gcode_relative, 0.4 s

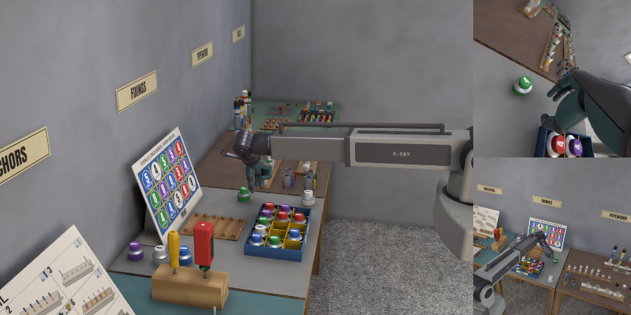R 709 -227 890, -1 0 -100, -29 -96 0, 36, tips 15 22 122, 24 73 123, 6 73 123, -9 31 78, -18 32 69. Base. Camera 428 1379 1639, 20 -91 -36, -98 -21 -1

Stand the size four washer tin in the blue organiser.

G91 G1 X47.3 Y-49.8 Z-10.3 A0.1 B0.2 C-3.9 S36.0
M100 (little) -0.8 0.9 0.9
